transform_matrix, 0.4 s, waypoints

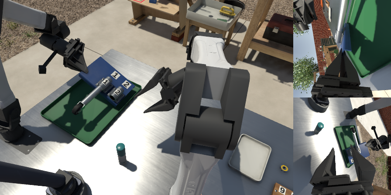R 260 -91 186, -36 71 -61, 16 68 71, 48. L 347 204 107, 17 -91 -39, 5 40 -91, 3. Camera -89 -291 653, 59 32 -74, 48 -88 1
right matrix: -0.921 0.158 -0.356 0.260 -0.158 0.684 0.712 -0.091 0.356 0.712 -0.605 0.186; gripper: 0.048
left matrix: -0.985 0.048 0.165 0.347 -0.132 0.404 -0.905 0.204 -0.110 -0.913 -0.392 0.107; gripper: 0.003

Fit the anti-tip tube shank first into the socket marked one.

right matrix: -0.921 0.158 -0.355 0.260 -0.157 0.684 0.712 -0.091 0.355 0.712 -0.606 0.186
left matrix: -0.984 0.040 0.171 0.349 -0.140 0.414 -0.899 0.208 -0.107 -0.909 -0.402 0.090; gripper: 0.018
